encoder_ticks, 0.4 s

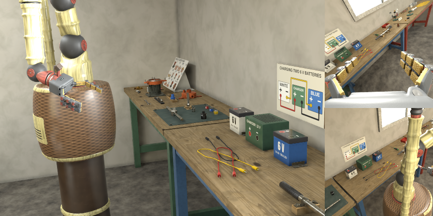R joints 140 12 40 124 93 66 22, -73 -407 345, 53 -75 -40, -85 -45 -28, 132. Torso joints 429. Base. Camera -670 -1871 643, 52 82 -22, 84 -55 -6
3646,2179,2504,3460,3101,2797,2302,132,429,0,0,2048

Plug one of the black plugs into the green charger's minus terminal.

3642,2179,2503,3459,3104,2795,2303,132,429,13,-70,2046
